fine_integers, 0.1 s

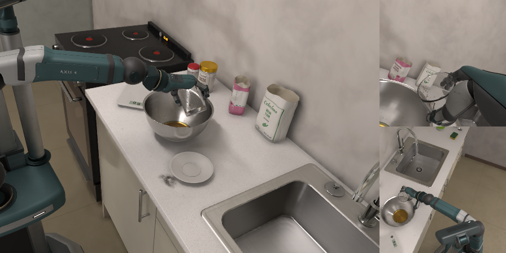R 227 612 219, -2 49 -87, 47 77 43, 68, tips 15 7 126, 21 89 127, 4 90 126. Camera 919 13 797, -60 53 -60, 59 80 11
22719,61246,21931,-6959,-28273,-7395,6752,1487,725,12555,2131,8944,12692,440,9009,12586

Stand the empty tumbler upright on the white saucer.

24489,60393,22340,-8556,-26717,-7490,5261,1740,3930,12152,1997,6956,12645,396,8343,12508
